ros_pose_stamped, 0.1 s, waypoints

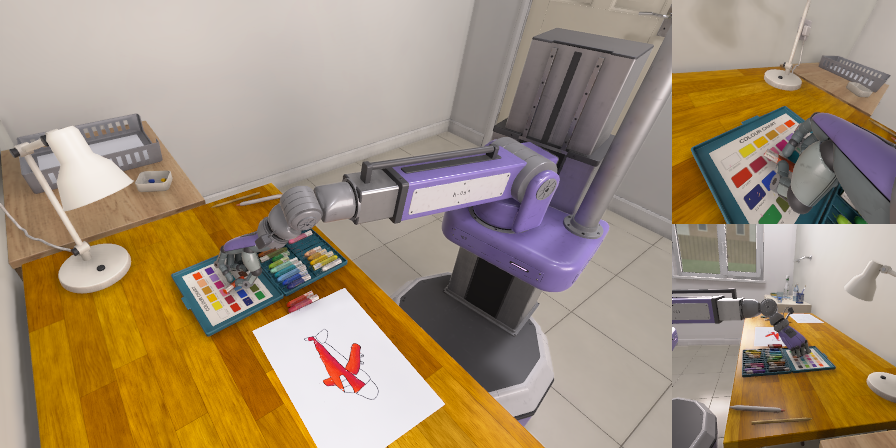R 680 -275 14, 39 12 -91, 29 -96 0, 0, tips 18 36 104, 19 58 104, 7 33 75, -8 30 68, -18 31 60. Camera 938 259 624, -57 -54 -62, -70 71 2
pose: {position: {x: 0.6803, y: -0.2750, z: 0.0142}, orientation: {x: -0.967, y: -0.146, z: -0.205, w: 0.031}}
gripper: {position: 0.0000}
thumb: {thumb_x: 0.0177, thumb_y: 0.0359, thumb_z: 0.1042}
index: {index_x: 0.0190, index_y: 0.0581, index_z: 0.1040}
middle: {middle_x: 0.0069, middle_y: 0.0328, middle_z: 0.0745}
ring: {ring_x: -0.0081, ring_y: 0.0296, ring_z: 0.0677}
little: {little_x: -0.0179, little_y: 0.0308, little_z: 0.0597}

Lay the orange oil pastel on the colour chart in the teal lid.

pose: {position: {x: 0.6755, y: -0.2783, z: 0.0303}, orientation: {x: -0.967, y: -0.146, z: -0.206, w: 0.031}}
thumb: {thumb_x: 0.0177, thumb_y: 0.0302, thumb_z: 0.1046}
index: {index_x: 0.0180, index_y: 0.0631, index_z: 0.1045}
middle: {middle_x: 0.0069, middle_y: 0.0333, middle_z: 0.0759}
ring: {ring_x: -0.0082, ring_y: 0.0296, ring_z: 0.0689}
little: {little_x: -0.0170, little_y: 0.0309, little_z: 0.0600}
